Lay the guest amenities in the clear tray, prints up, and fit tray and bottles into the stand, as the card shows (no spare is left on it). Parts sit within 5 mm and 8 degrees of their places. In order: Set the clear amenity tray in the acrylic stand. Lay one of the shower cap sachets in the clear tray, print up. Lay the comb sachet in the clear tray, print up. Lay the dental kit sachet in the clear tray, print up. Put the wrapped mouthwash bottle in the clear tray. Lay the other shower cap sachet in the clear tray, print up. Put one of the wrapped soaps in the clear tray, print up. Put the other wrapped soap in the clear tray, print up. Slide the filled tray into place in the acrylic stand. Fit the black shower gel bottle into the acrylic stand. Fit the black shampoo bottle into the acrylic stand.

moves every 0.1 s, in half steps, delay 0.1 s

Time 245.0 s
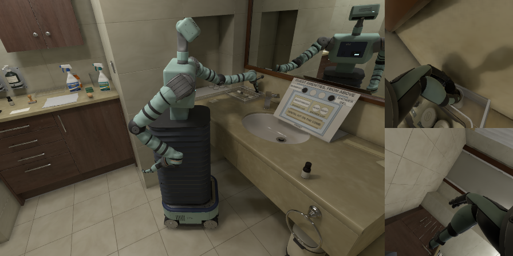C530 R423702486433534566436518425081t513490603i518589604m503590605e421624475 L640656679541591498495500400022t513479605i518445606m503444605e549616635

Lt500507500
hold
hold
hold
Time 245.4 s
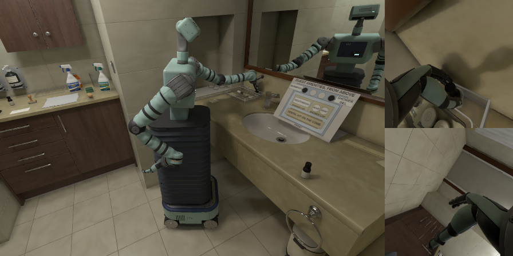C530 R423702486433534566436518425081t513490603i518589604m503590605e421624475 L640656679541591498495500400040t513487605i518435606m503434605e549616635

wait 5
L494492499
L488484499
L475470500
L463456501e464524522
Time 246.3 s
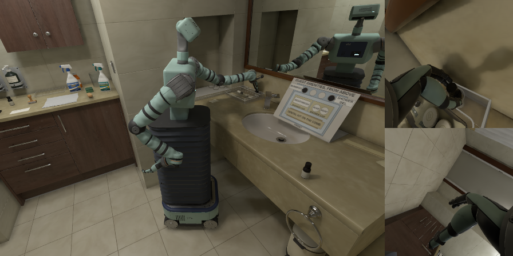C530 R423702486433534566436518425081t513490603i518589604m503590605e421624475 L639655679541591498495501400040t513487605i518435606m503434605e548617636

L458454502
L463460501
L478474499
hold
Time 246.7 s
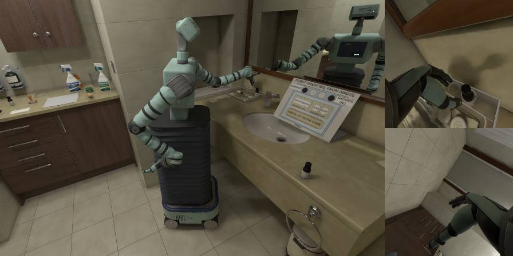C530 R423702486433534566436518425081t513490603i518589604m503590605e421624475 L631646680541591498494501400040t513487605i518435606m503434605e540622639

hold
hold
hold
hold
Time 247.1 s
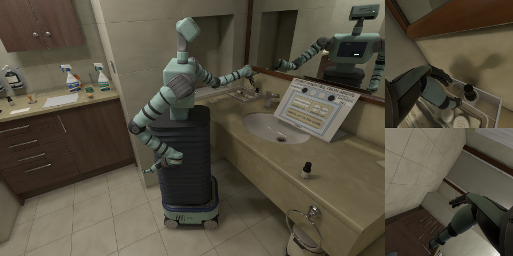C530 R423702486433534566436518425081t513490603i518589604m503590605e421624475 L630645680541591498495500400040t513487605i518435606m503434605e540622639

L486482490t500503500i500497500m500497500
L470466480
L458454471
L451444465
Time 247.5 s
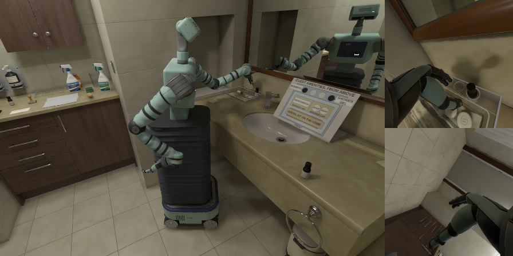C530 R423702486433534566436518425081t513490603i518589604m503590605e421624475 L626641677541591498495500400045t513489605i518432606m503432605e538625639

L445440464
L447442466
L456452470e499514481
L466462477
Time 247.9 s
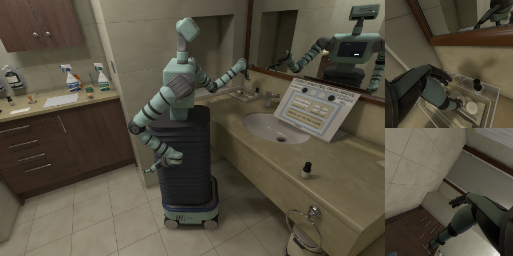C530 R423702486433534566436518425081t513490603i518589604m503590605e421624475 L615629670542591498494501400046t513490605i518432606m503431605e535631635

L481478487
hold
hold
L500496498
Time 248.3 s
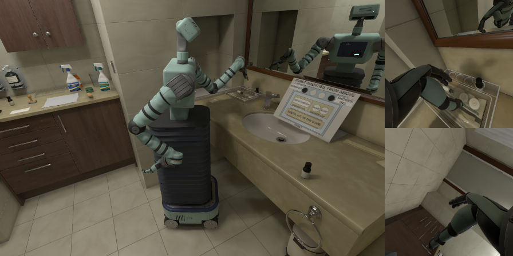C530 R423702486433534566436518425081t513490603i518589604m503590605e421624475 L611625668541591498495500400046t513490605i518432606m503431605e535632633

hold
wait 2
L501498496
hold
hold
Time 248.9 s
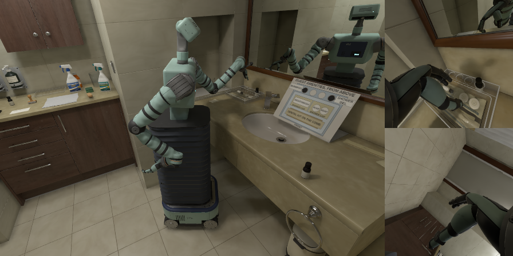C530 R423702486433534566436518425081t513490603i518589604m503590605e421624475 L612625667541591498495500400046t513490605i518432606m503431605e535632632

hold
B501497498
B504488491
B507475482
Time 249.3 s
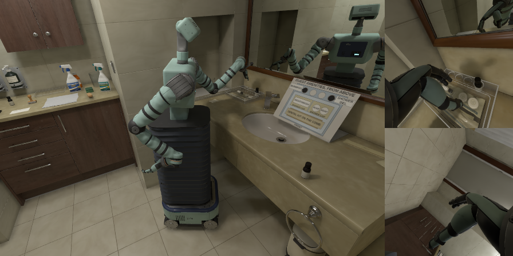C530 R422702486433534566436518426081t513490603i518589604m503590605e421624474 L612626666541591498494500400046t513490605i518432606m503431605e536632632

B511463474
B514453468
B515446463
B515443460
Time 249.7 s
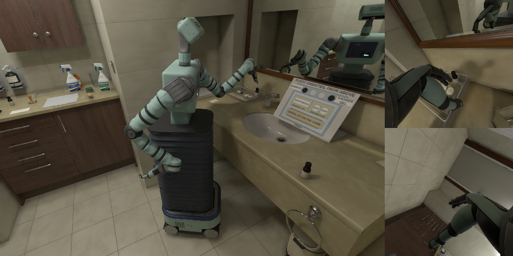C530 R422702472439534572429518431081t513490603i518589604m503590605e419624463 L627625635541591494485500401046t513490605i518432606m503431605e546632611

B516443460
L495496505500500500500 B515446462
B514451465
B512459471
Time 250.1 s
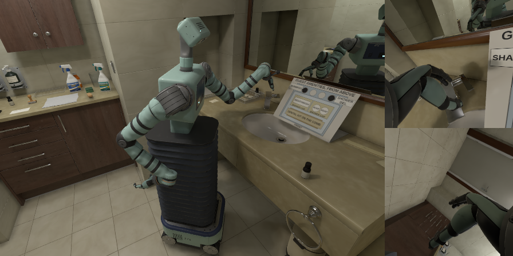C530 R419702454448534579422518441081t513490603i518589604m503590605e415624446 L642625591539591490474501404046t513490605i518432606m503431605e559632577

L499498504 B508471480
B505484489
hold
hold
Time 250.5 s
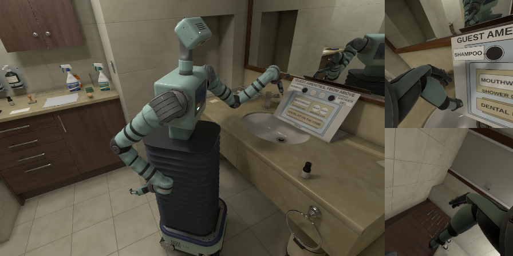C530 R417702445453534581419518445081t513490603i518589604m503590605e412624436 L647625570539591488469501405046t513490605i518432606m503431605e564632558

hold
hold
hold
L494498468500504500500
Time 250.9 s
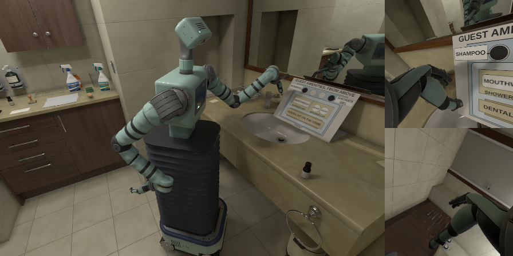C530 R417702447452534581419518445081t513490603i518589604m503590605e412624436 L647626572539591487469500405046t513490605i518432606m503431605e564632558

L487504445500508500500
L483508428500512500500
L482510413500514500500e485522461
L480512404498514500500e485520461
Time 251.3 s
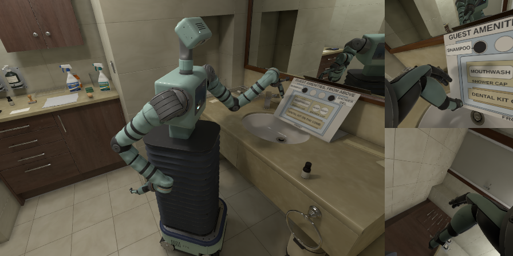C530 R417702447452534581419518445081t513490603i518589604m503590605e412624436 L644627559538591485462501408046t513490605i518432606m503431605e563635553

L479512402498516500500
L479512402498516500500
L481512403498516500500
L480512404500516500500e486512464
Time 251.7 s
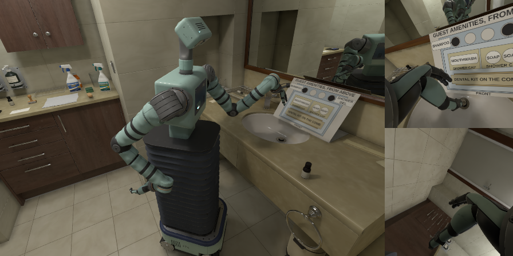C530 R417702446452534581419518445081t513490603i518589604m503590605e412624436 L640630537537591480452500413046t513490605i518432606m503431605e559640543

L480512406500516500500e487510468
L480512404498516500500e488508464
L480512404498516500500e489506462
L480512404498516500500e490502465
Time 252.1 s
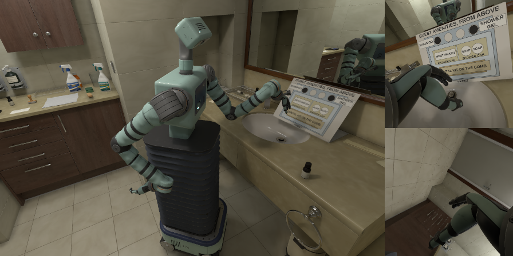C530 R417702446452534581419518445081t513490603i518589604m503590605e412624436 L635634516535591476441501419046t513490605i518432606m503431605e556642535

L480510404498516500500e492500467
L480510404498516500500e499496477
L480512404498516500500e506494483
L482512407498516500500e505494479
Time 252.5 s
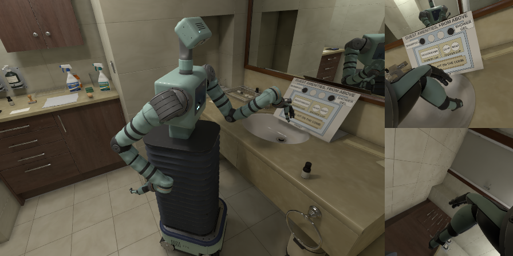C530 R417702446452534581419518445081t513490603i518589604m503590605e412624436 L631637494532590471432501427046t513490605i518432606m503431605e554642528

L482512407498516500500e512490478
L480510404498516500500e517486482
L480512406498516501500e515484475
L480512406498516501500e509484465
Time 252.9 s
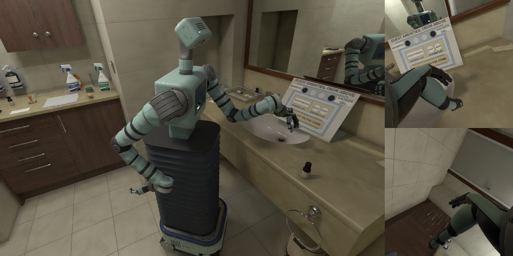C530 R417702446452534581419518445081t513490603i518589604m503590605e412624436 L627640472529590467424501435046t513490605i518432606m503431605e557640523

L480510404498516500500e507482463
L480510404498516500500e510480461
L480512406498516500500e510478461
L482512407498516500500e508476459
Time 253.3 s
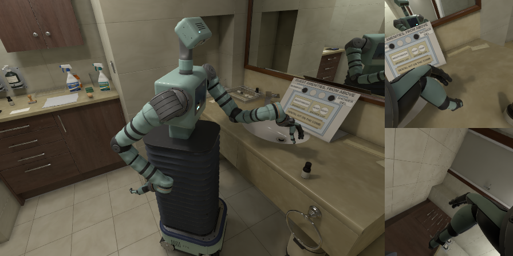C530 R417702446452534581419518445081t513490603i518589604m503590605e412624436 L622643450525590464417501445046t513490605i518432606m503431605e559636515

L483510409496516499500e518468461
L484508422496514499500e524464471
L487504443498510500500e524466479
L493500469e515480489
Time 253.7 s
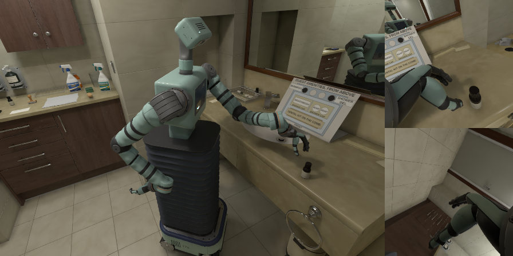C530 R417702446452534581419518445081t513490603i518589604m503590605e412624436 L618646431522589461411501454046t513490605i518432606m503431605e562629506

hold
hold
hold
hold
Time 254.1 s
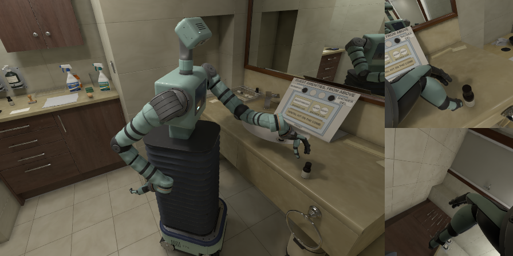C530 R417702446452534581419518445081t513490603i518589604m503590605e412624436 L618646429521589460411501455046t513490605i518432606m503431605e564626504

hold
hold
L501498504
hold
L499498504
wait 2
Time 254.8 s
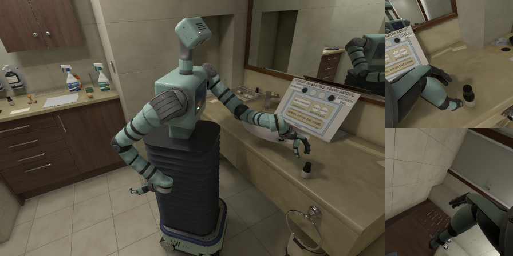C530 R417702446452534581419518445081t513490603i518589604m503590605e412624436 L618646429521589460411501455046t513490605i518432606m503431605e564627505

L505508495
L510520486
L514528479500502500500
L515530475e514474485
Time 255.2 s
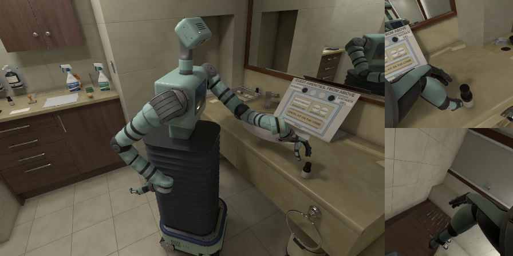C530 R417702446452534581419518445081t513490603i518589604m503590605e412624436 L619650427521589460411501455046t513490605i518432606m503431605e564625504

L511526480e517472488
L510520486e509478488
L507512489e505484489
L504508493e504486491
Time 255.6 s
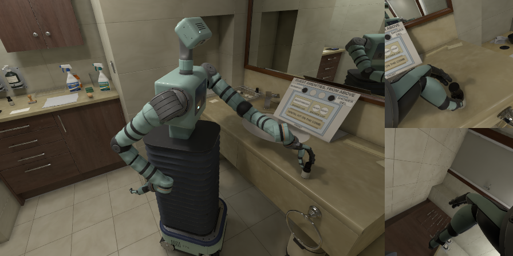C530 R417702446452534581419518445081t513490603i518589604m503590605e412624436 L622656422521589460411501455046t513490605i518432606m503431605e567620500

L501504496e503492495
hold
hold
hold
Lt500494500i500505500m500505500
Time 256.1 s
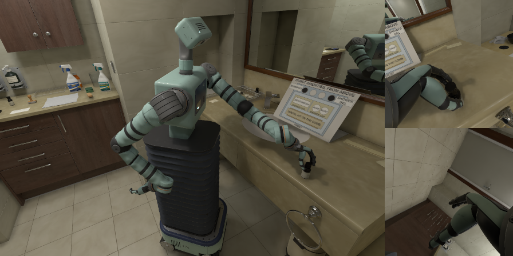C530 R417702446452534581419518445081t513490603i518589604m503590605e412624436 L622657421521589460410501455046t513490605i518432606m503431605e567618499

hold
Li500505500m500505500
Lt500495500i500506500m500505500
Lt500496500i500506500m500505500
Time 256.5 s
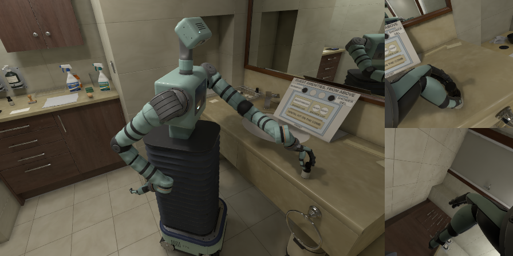C530 R417702446452534581419518445081t513490603i518589604m503590605e412624436 L622657421521589460410501455036t513485605i518437606m503436605e567618499

Lt500496500i500506500m500505500
Lt500496500i500506500m500505500
L500496502t500495500i500506500m500505500
Lt500495500i500506500m500505500
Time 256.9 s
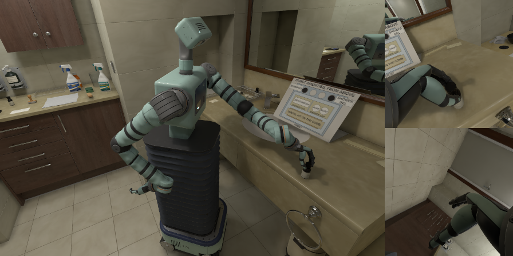C530 R417702446452534581419518445081t513490603i518589604m503590605e412624436 L622657421521589460410501455024t513480605i518444606m503443605e567618499

Lt500495500i500507500m500505500
Lt500500499i499501500m500505500
Li499501499m500505500
Lt500494499i499506498m500501499
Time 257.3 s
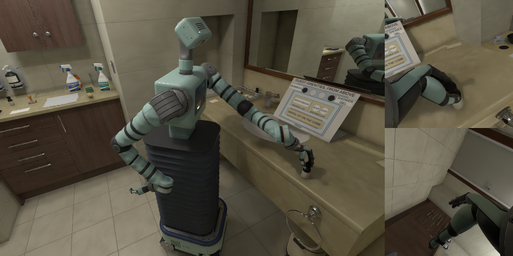C530 R417702446452534581419518445081t513490603i518589604m503590605e412624436 L622657421521589460410501455019t513479605i518447606m503448606e567618499

Lt501486497i500510497m500502498
Lt502480495i500513496m500503498
Lt502479494i499514495m500505498
hold
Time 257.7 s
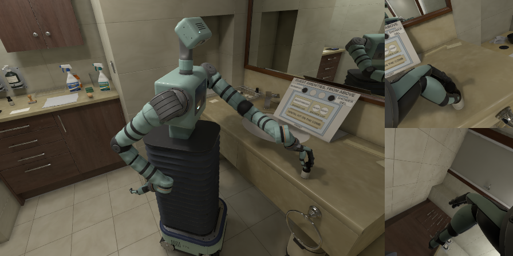C530 R417702446452534581419518445081t513490603i518589604m503590605e412624436 L622657421521589460410501455017t513477605i519449606m503448605e567618499

Lm501506498
Li499515495
hold
Lt502487496i499512496m500504498
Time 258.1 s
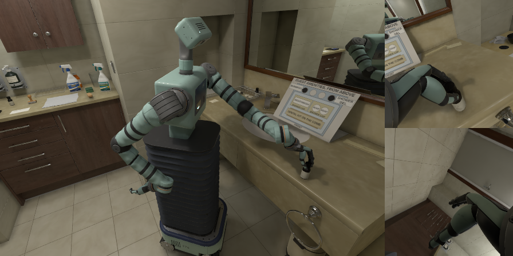C530 R417702446452534581419518445081t513490603i518589604m503590605e412624436 L622657421521589460410501455015t512476605i518448606m504448605e567618499

L500488502
L500474502
L499458506i500511496m500503499
L499446514500498500500
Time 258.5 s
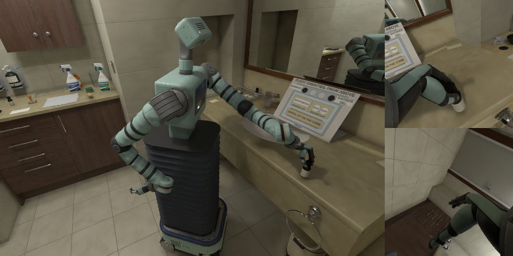C530 R417702446452534581419518445081t513490603i518589604m503590605e412624436 L622654421521589460410501455016t513477604i517449606m503449605e568618499

L501450539500494500500
L502470575500490500500t502484496i499512496e507534555
L502486599500488500500t502483495i498513495m500504498e503546573
L504492608500488500500t502481494i498514495m501505498e494548575
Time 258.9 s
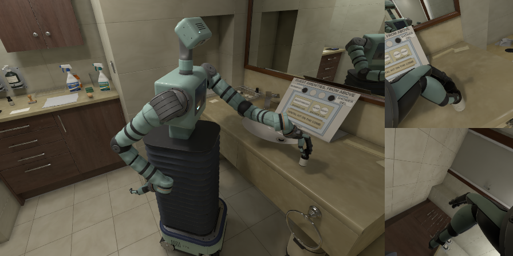C530 R417702446452534581419518445081t513490603i518589604m503590605e412624436 L623646433523589461413500451015t512477604i519449606m503448605e569622506

L504494608500486500500e487544571
L502496608502486500500e483538568
L502498608502486500500i500515495m500505498e481534567
L503498606500486500500e480530565
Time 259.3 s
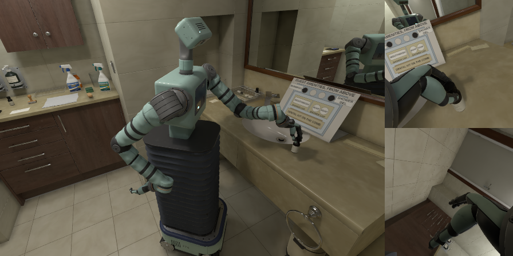C530 R417702446452534581419518445081t513490603i518589604m503590605e412624436 L624645457526589463418500443015t512476604i517448606m504448605e567631522

L503496606500486500500e478526565
L502496608502486500500e478522563
L502496608502486500500e478518565
L503496606502486500500e476514564
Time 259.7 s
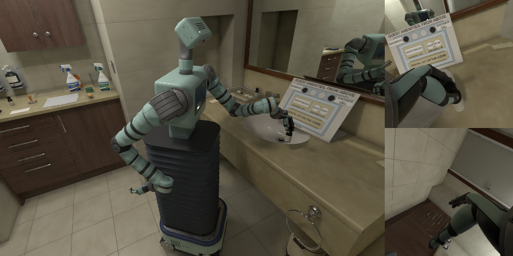C530 R417702446452534581419518445081t513490603i518589604m503590605e412624436 L624644480530589465424500435015t512476604i520449606m503448605e562637537

L503496606502486500500e476510564
L505496606500486500500e476506564
L503496596500486500500e477502558
L501496579502488500500t504482494e480498547
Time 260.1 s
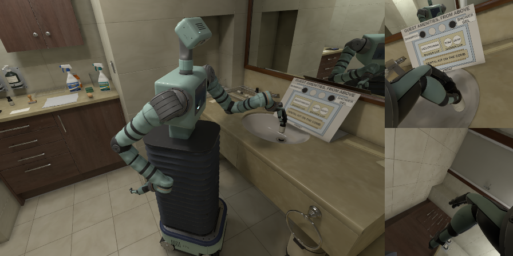C530 R417702446452534581419518445081t513490603i518589604m503590605e412624436 L625643504533589468431500427015t512476604i520449606m503448605e557640552

L502498552
L501498521t504484495i497513495
Lt503487497i498511496m500504499
hold
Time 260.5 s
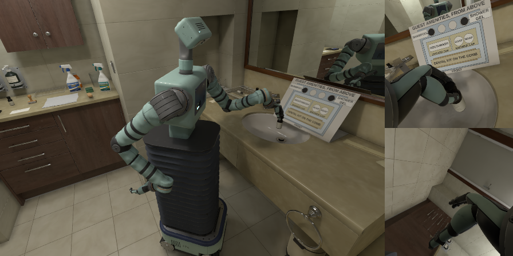C530 R417702447452534581419518445081t513490603i518589604m503590605e412624436 L626643513534589470434500425015t513476604i518449606m503449605e554639560

L500496500500498500500i499512496m500503499
L500496500
hold
B499502501
